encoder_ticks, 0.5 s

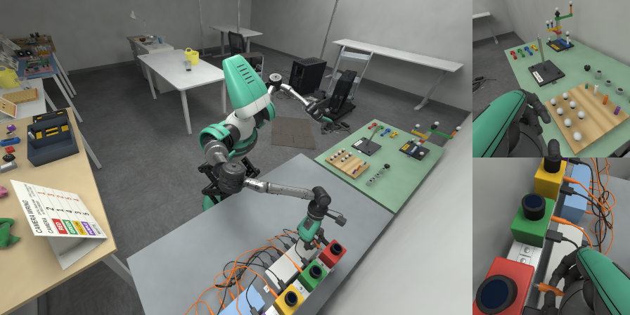R joints 118 38 -113 74 -96 87 -23, 654 -288 969, 47 19 -86, -35 -86 -38, 0, tips 18 35 106, 19 55 108, 6 45 62, -10 43 56, -22 42 51. L joints 60 117 -55 131 -121 54 -69, 440 470 990, 44 -20 -88, -42 -91 0, 14, tips 17 -27 107, 17 -68 108, 6 -43 74, -10 -40 66, -21 -39 59. Torso joints 213. Base. Camera 597 -765 1748, -44 59 -68, 79 61 2
3394,2477,763,2887,958,3042,1785,0,18,35,106,19,55,108,6,45,62,-10,43,56,-22,42,51,2732,3375,1426,3535,673,2667,1265,14,17,-27,107,17,-68,108,6,-43,74,-10,-40,66,-21,-39,59,213,0,0,2048

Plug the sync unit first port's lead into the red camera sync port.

3388,2465,765,2861,959,3039,1772,0,19,42,103,20,49,105,6,46,62,-10,44,55,-22,42,50,2732,3374,1427,3534,673,2668,1265,13,17,-27,107,17,-68,108,6,-43,74,-10,-40,66,-21,-39,59,213,0,0,2048
